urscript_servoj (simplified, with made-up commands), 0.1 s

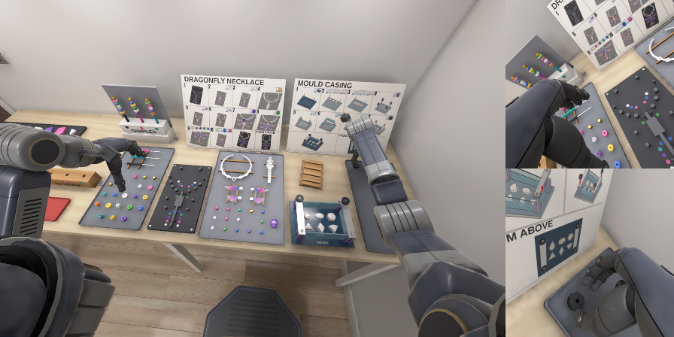R joints 20 55 -38 39 -5 -77 75, 656 -381 46, 0 0 -100, 37 -93 -1, 33, tips 15 23 124, 24 71 125, 6 71 125, -10 40 66, -21 39 60. L joints 89 53 -62 119 58 -92 9, 403 369 230, 0 0 -100, -100 0 0, 96, tips 15 12 123, 21 -106 124, 4 -106 125, -13 -107 122, -28 -104 102. Torso joints 661. Base. Camera 108 7 664, 60 5 -80, 9 -100 0
right: servoj([0.3551, 0.9669, -0.6563, 0.6771, -0.0900, -1.3409, 1.3150])
right: rq_move(166)
right: set_thumb([0.015, 0.023, 0.124])
right: set_index([0.024, 0.071, 0.125])
right: set_middle([0.006, 0.071, 0.125])
right: set_ring([-0.010, 0.040, 0.066])
right: set_little([-0.021, 0.039, 0.060])
left: servoj([1.5563, 0.9297, -1.0740, 2.0768, 1.0078, -1.6073, 0.1512])
left: rq_move(0)
left: set_thumb([0.015, 0.012, 0.123])
left: set_index([0.021, -0.106, 0.124])
left: set_middle([0.004, -0.106, 0.125])
left: set_ring([-0.013, -0.107, 0.122])
left: set_little([-0.028, -0.104, 0.102])
set_torso([0.661])
set_base([0.000, 0.000, 0.0000])

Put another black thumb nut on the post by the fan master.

right: servoj([0.3435, 0.9574, -0.6604, 0.6442, -0.1055, -1.3071, 1.3482])
right: rq_move(167)
right: set_thumb([0.015, 0.023, 0.125])
right: set_index([0.023, 0.071, 0.126])
left: servoj([1.5546, 0.9304, -1.0743, 2.0752, 1.0072, -1.6068, 0.1516])
set_base([0.000, 0.000, 0.0002])
